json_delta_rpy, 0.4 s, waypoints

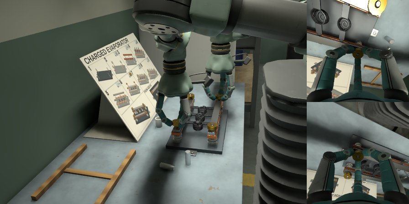R 342 -145 927, 0 0 -100, 15 99 0, 23, tips 0 -19 145, 16 11 146, -17 10 146. L 442 65 928, 0 -1 -100, -74 67 0, 23, tips 0 19 146, 17 -9 146, -17 -10 146. Base. Camera 272 738 1289, 31 -87 -39, -95 -30 -8

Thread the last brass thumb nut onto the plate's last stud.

{"right": {"position": {"x": -0.9, "y": -1.1, "z": -1.5}, "rotation": {"roll": -0.3, "pitch": 0.7, "yaw": 44.4}, "grip": 0.22, "thumb": {"thumb_x": 0.0, "thumb_y": -2.8, "thumb_z": 0.1}, "index": {"index_x": 3.4, "index_y": 1.1, "index_z": 0.1}, "middle": {"middle_x": -3.4, "middle_y": 2.3, "middle_z": 0.3}}, "left": {"position": {"x": 0.2, "y": -0.6, "z": -1.5}, "rotation": {"roll": 0.1, "pitch": 0.0, "yaw": 45.6}, "grip": 0.21, "thumb": {"thumb_x": 0.0, "thumb_y": 3.1, "thumb_z": 0.2}, "index": {"index_x": 2.9, "index_y": -2.9, "index_z": 0.2}, "middle": {"middle_x": -2.9, "middle_y": -1.4, "middle_z": 0.1}}, "base": {"forward": 0.7, "left": 0.4, "turn_left": 0.0}}
